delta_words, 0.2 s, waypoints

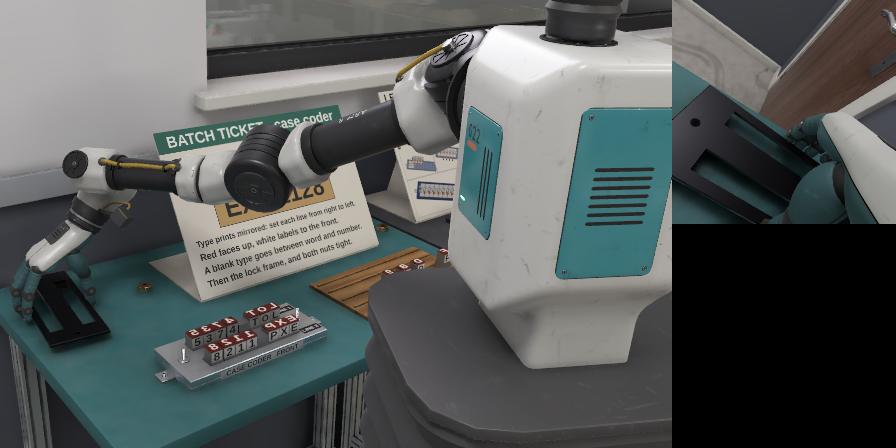R -424 618 1092, 0 100 0, -82 0 -57, 86, tips 15 -3 124, 21 97 125, 4 97 125, -13 98 122, -28 93 108. Base. Camera 637, 2 38 92, 100 -5 0

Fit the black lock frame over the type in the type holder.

R left 1 up 16 away 1 tipaway 0 close 15t501536499i500480501m500490499r501495501l500500500 B500500500
